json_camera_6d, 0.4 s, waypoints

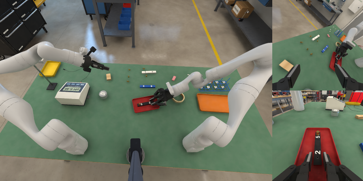R 123 76 894, -82 45 36, -21 -81 54, 28. L -203 -150 813, 75 15 65, 58 34 -74, 85. Camera 814, 0 -56 -83
{"right": {"position": [0.123, 0.076, 0.894], "rotation": [-0.537, -0.366, -0.760, -0.212, -0.813, 0.542], "gripper": 0.028}, "left": {"position": [-0.203, -0.150, 0.813], "rotation": [0.328, -0.929, -0.171, 0.575, 0.340, -0.744], "gripper": 0.085}}

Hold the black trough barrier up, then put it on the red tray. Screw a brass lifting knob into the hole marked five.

{"right": {"position": [0.127, 0.056, 0.868], "rotation": [-0.536, -0.367, -0.760, -0.212, -0.813, 0.542], "gripper": 0.028}, "left": {"position": [-0.203, -0.150, 0.813], "rotation": [0.328, -0.929, -0.171, 0.575, 0.340, -0.744], "gripper": 0.085}}
